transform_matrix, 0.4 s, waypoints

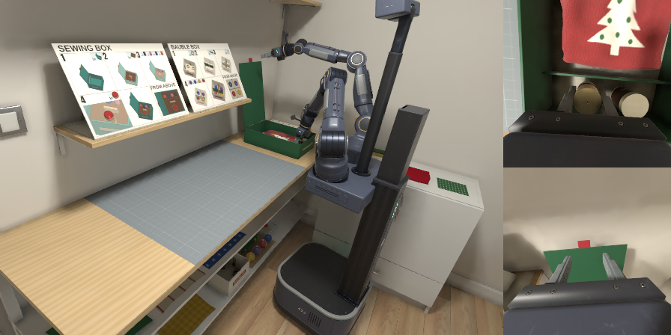R 730 -165 517, 93 13 -34, 13 -99 0, 59. L 418 -156 54, 22 3 -97, 14 -99 0, 41. Base. Camera -371 1301 684, 54 -71 -45, -76 -64 9
right matrix: 0.338 0.135 0.932 0.730 0.044 -0.991 0.127 -0.165 0.940 -0.002 -0.340 0.517; gripper: 0.059
left matrix: 0.965 0.135 0.223 0.418 0.131 -0.991 0.032 -0.156 0.225 -0.002 -0.974 0.054; gripper: 0.041
base: 0.000 0.000 0.000

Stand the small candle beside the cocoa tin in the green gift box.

right matrix: 0.348 0.135 0.928 0.730 0.048 -0.991 0.126 -0.165 0.936 0.001 -0.351 0.517
left matrix: 0.967 0.136 0.217 0.418 0.131 -0.991 0.036 -0.156 0.220 -0.006 -0.976 0.048; gripper: 0.031
